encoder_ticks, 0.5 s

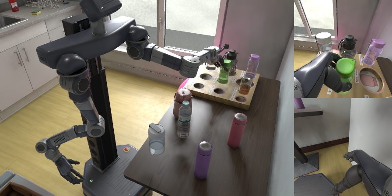R joints 85 -7 46 73 34 -110 -93, 62 -300 608, 27 54 -80, 89 -45 0, 96, tips 15 -12 123, 21 106 124, 4 106 125, -13 107 122, -28 104 102. L joints 16 80 98 76 -72 -30 39, 388 740 904, 51 36 -78, 58 -82 0, 63, tips 15 -7 124, 22 -85 125, 4 -85 125, -13 -78 122, -27 -80 109. Torso joints 533. Base. Camera 886 -678 1692, -52 62 -59, 78 63 -3
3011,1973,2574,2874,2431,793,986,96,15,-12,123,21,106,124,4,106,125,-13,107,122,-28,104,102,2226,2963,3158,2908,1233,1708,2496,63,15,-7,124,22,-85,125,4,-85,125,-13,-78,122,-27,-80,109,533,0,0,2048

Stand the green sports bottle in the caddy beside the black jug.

3010,1976,2576,2867,2427,797,982,96,15,-12,123,21,106,124,4,106,125,-13,107,122,-28,104,102,2186,3000,3137,3020,1288,1655,2398,88,15,5,125,22,-99,125,4,-98,125,-13,-98,122,-27,-98,105,535,0,0,2048
